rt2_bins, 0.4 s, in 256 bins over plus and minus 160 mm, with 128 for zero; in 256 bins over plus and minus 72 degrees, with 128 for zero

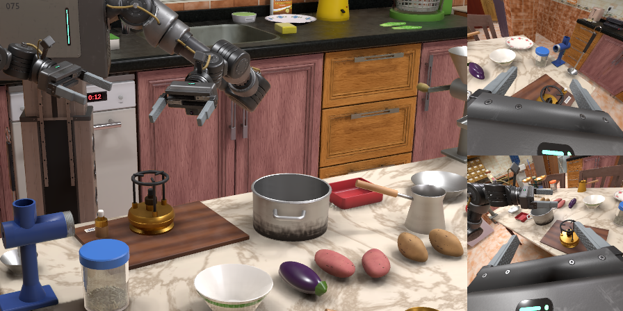R 447 163 290, 42 87 -28, 90 -44 -3, 110. L 581 353 262, 86 -40 -31, -43 -90 -4, 106. Camera 2256 312 759, -94 10 -33, 10 100 1

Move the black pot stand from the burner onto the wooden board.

0 164 148 64 125 129 122 0 129 112 92 140 151 119 9
